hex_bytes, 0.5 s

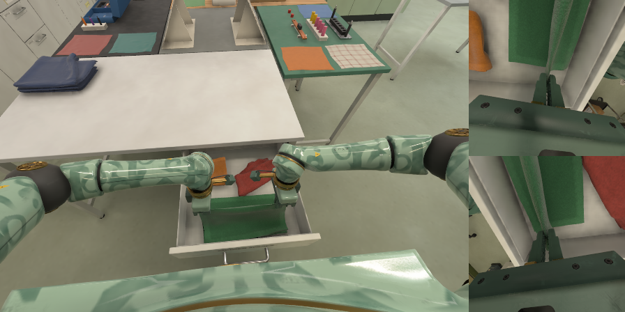R 144 605 220, 1 99 -17, -8 17 98, 8. L -92 611 199, 1 99 -16, 6 -16 -98, 4. Base. Head -5 56. Camera 1412, 0 83 56, 100 0 0

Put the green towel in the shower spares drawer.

7F69F497F957801800F407F76309586B0800806F9E800800800800800
